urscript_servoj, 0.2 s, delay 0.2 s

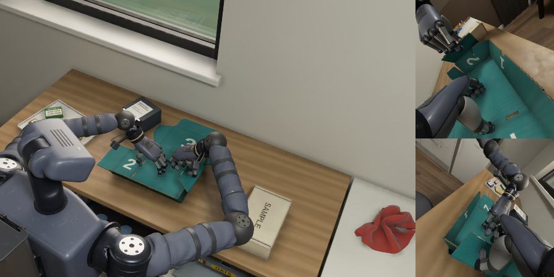R joints 76 33 -73 82 105 -73 -50, 551 -72 884, 0 0 -100, -7 100 0, 20, tips 17 20 106, 18 66 108, 6 44 72, -9 41 62, -21 39 57. L joints 61 33 -66 84 89 -64 -42, 560 80 796, 2 -1 -100, -14 99 -1, 74, tips 8 -2 124, 19 -91 125, 3 -90 125, -12 -84 122, -28 -87 110. Torso joints 602. Base. Camera -410 -649 2160, 64 33 -70, 52 -85 8
servoj([1.3292, 0.5686, -1.2674, 1.4346, 1.8250, -1.2709, -0.8643]) # right
rq_move(203) # right
set_thumb([0.017, 0.020, 0.106]) # right
set_index([0.018, 0.066, 0.108]) # right
set_middle([0.006, 0.044, 0.072]) # right
set_ring([-0.009, 0.041, 0.062]) # right
set_little([-0.021, 0.039, 0.057]) # right
servoj([1.0694, 0.5835, -1.1464, 1.4675, 1.5566, -1.1244, -0.7410]) # left
rq_move(59) # left
set_thumb([0.008, -0.002, 0.124]) # left
set_index([0.019, -0.091, 0.125]) # left
set_middle([0.003, -0.090, 0.125]) # left
set_ring([-0.012, -0.084, 0.122]) # left
set_little([-0.028, -0.087, 0.110]) # left
set_torso([0.602])
set_base([0.000, 0.000, 0.0000])

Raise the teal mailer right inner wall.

servoj([1.3306, 0.5613, -1.2684, 1.4205, 1.8274, -1.2755, -0.8701]) # right
rq_move(211) # right
set_thumb([0.017, 0.023, 0.106]) # right
set_middle([0.006, 0.043, 0.074]) # right
set_ring([-0.010, 0.041, 0.065]) # right
set_little([-0.021, 0.039, 0.059]) # right
servoj([1.0572, 0.5744, -1.1674, 1.4470, 1.5442, -1.1315, -0.7426]) # left
rq_move(99) # left
set_thumb([0.015, -0.005, 0.125]) # left
set_index([0.021, -0.088, 0.126]) # left
set_middle([0.004, -0.090, 0.125]) # left
set_torso([0.601])
set_base([0.000, 0.000, 0.0001])
